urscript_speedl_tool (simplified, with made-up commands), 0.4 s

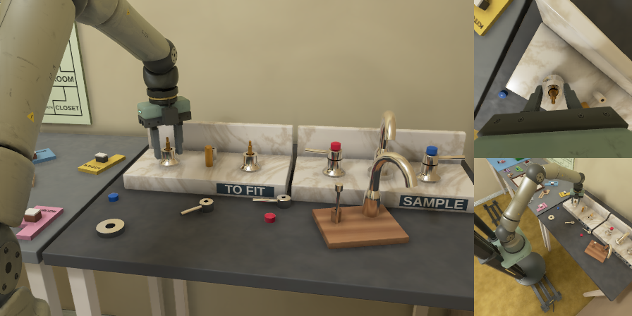R -172 388 969, 0 100 0, 87 0 49, 42. Base. Camera 460, -1 39 92, 100 3 0

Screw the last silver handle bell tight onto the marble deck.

speedl(in_tool([0.001, -0.001, 0.000, 0.00, 0.00, -2.05]), a=5)
rq_move(158)
set_base([0.000, 0.000, 0.000])
